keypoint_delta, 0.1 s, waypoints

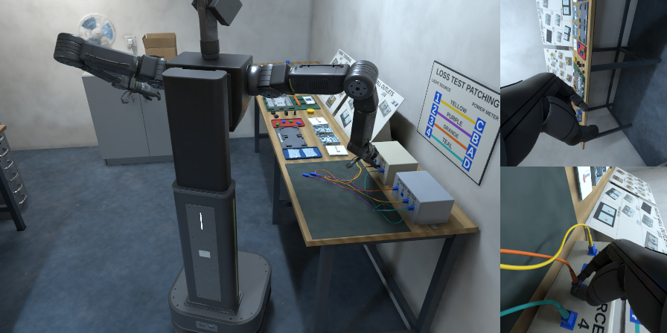R 502 782 1297, 67 74 1, 0 -1 100, 1, tips 14 30 104, 13 49 105, 5 38 53, -8 36 47, -19 35 43. L -452 618 1638, -1 69 72, -100 0 -1, 13, tips 12 -22 104, 13 -58 106, 5 -37 62, -8 -34 56, -18 -33 50. Base. Camera 836, -1 52 86, 100 1 0

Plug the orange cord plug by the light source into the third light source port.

R503501500500499505500499496t501521491i504480491m500500500r500500500l500500501 L501500500495500501504500501t500500500i500499500m500500501r500499499l500500500 B500500500
